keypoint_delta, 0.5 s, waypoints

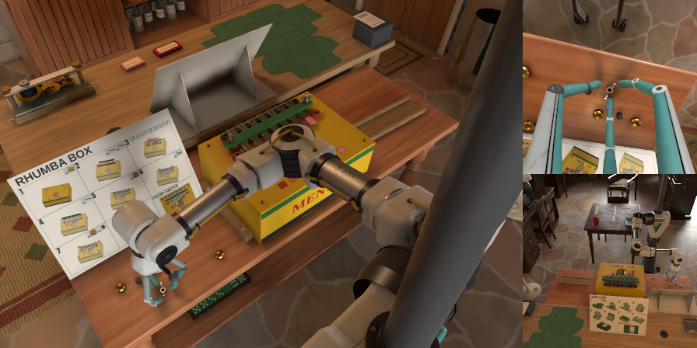R -244 981 466, 0 100 0, -94 0 -34, 36, tips 0 -24 199, 21 12 200, -21 12 199. Base. Camera 1759, 0 76 66, 100 0 0

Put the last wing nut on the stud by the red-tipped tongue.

R500506500494500498506500503t500505500i496497500m504498500 B500500500
